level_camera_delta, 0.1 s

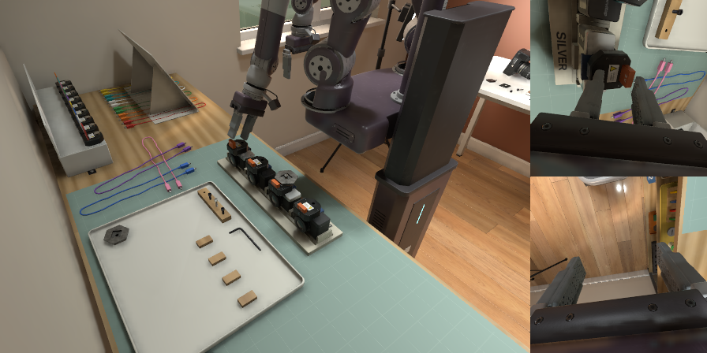R 119 437 1152, 0 100 0, -82 0 -57, 94. L -80 529 878, -35 90 -26, -73 -44 -52, 38. Base. Camera 657, 0 62 79, 100 0 0

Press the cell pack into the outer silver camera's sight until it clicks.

R500500500 L501501499500500501500 B500500500
